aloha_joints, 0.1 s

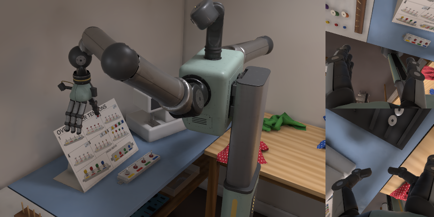R joints 84 116 -105 115 -70 -6 -112, 213 -587 123, 1 0 -100, -94 -33 -1, 34, tips 0 -27 129, 23 103 129, 0 25 131, -23 102 129. L joints 161 53 -141 121 -83 37 -128, 409 338 428, 0 0 -100, 0 -100 0, 126, tips 0 76 145, 23 -74 147, 0 -74 147, -23 -74 147. Torso joints 810. Base. Camera -312 1330 1047, 35 -83 -43, -92 -40 2
[2.816, 0.930, -2.452, 2.115, -1.456, 0.653, -2.233, 1.00, 0.000, 0.076, 0.145, 0.023, -0.074, 0.147, 0.000, -0.074, 0.147, -0.023, -0.074, 0.147, 1.461, 2.018, -1.827, 1.999, -1.220, -0.097, -1.955, 0.27, 0.000, -0.027, 0.129, 0.023, 0.103, 0.129, 0.000, 0.025, 0.131, -0.023, 0.102, 0.129, 0.810, 0.000, 0.000, 0.000]

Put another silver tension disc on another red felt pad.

[2.817, 0.928, -2.452, 2.113, -1.457, 0.655, -2.235, 1.00, 0.000, 0.076, 0.145, 0.023, -0.074, 0.147, 0.000, -0.074, 0.147, -0.023, -0.074, 0.147, 1.454, 1.995, -1.859, 1.795, -1.168, -0.039, -2.125, 0.27, 0.000, -0.027, 0.129, 0.023, 0.103, 0.129, 0.000, 0.025, 0.131, -0.023, 0.102, 0.129, 0.810, 0.000, 0.000, 0.000]
